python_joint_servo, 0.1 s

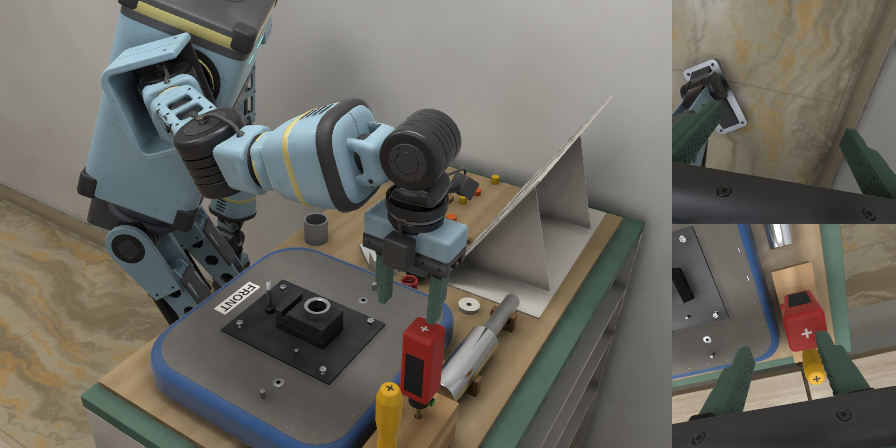R joints 128 68 -86 45 -99 108 -83, 450 -693 1110, 0 0 -100, 86 -51 -1, 58. L joints 21 10 -118 22 -4 -17 92, -25 280 340, -4 9 -100, 50 87 6, 110. Torso joints 448. Base. Camera 410 -1361 1648, -6 84 -54, 100 7 0
right.servo_j([2.230, 1.179, -1.506, 0.777, -1.727, 1.882, -1.453])
right.gripper.move(0.058)
left.servo_j([0.362, 0.176, -2.060, 0.383, -0.064, -0.295, 1.599])
left.gripper.move(0.110)
torso.move(0.448)
base.move(0.000, 0.000, 0.000)

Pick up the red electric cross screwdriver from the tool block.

right.servo_j([2.235, 1.194, -1.504, 0.809, -1.726, 1.888, -1.437])
left.servo_j([0.355, 0.169, -2.056, 0.362, -0.084, -0.284, 1.615])
base.move(0.014, -0.008, 0.000)
